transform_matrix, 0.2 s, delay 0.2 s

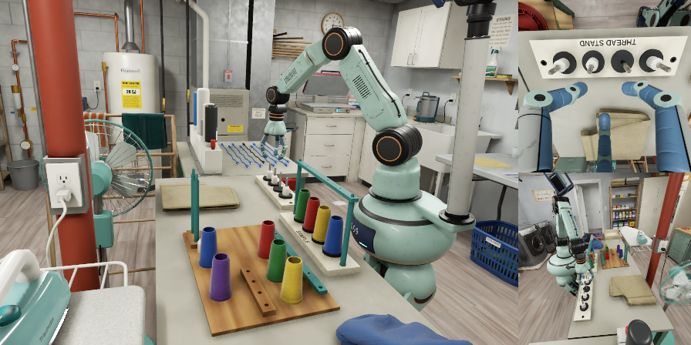R 240 -435 172, 0 0 -100, 50 87 0, 54, tips 0 -35 146, 30 18 147, -30 17 147. Base. Camera 683 919 525, -26 -92 -29, -97 25 5
matrix: -0.865 0.501 -0.001 0.240 0.501 0.865 -0.001 -0.435 0.000 -0.002 -1.000 0.172; gripper: 0.054; thumb: 0.000 -0.035 0.146; index: 0.030 0.018 0.147; middle: -0.030 0.017 0.147
base: 0.000 0.000 0.000

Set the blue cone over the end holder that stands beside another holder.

matrix: -0.869 0.494 -0.002 0.269 0.494 0.870 -0.001 -0.335 0.002 -0.002 -1.000 0.174; middle: -0.031 0.017 0.147
